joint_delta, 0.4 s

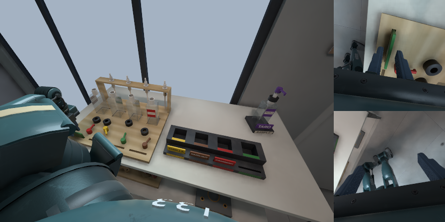R joints 141 74 -111 114 -66 110 -118, 339 -351 1151, 0 0 -100, -34 -94 0, 110. L joints 109 127 -114 92 -102 82 81, 128 661 855, 0 0 -100, 92 40 0, 26. Torso joints 397. Base. Head 39 40. Camera 95 54 1334, 59 48 -65, 64 -77 0

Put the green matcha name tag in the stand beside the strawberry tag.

R501499501499501501500500 L513499476491493487495500 T499
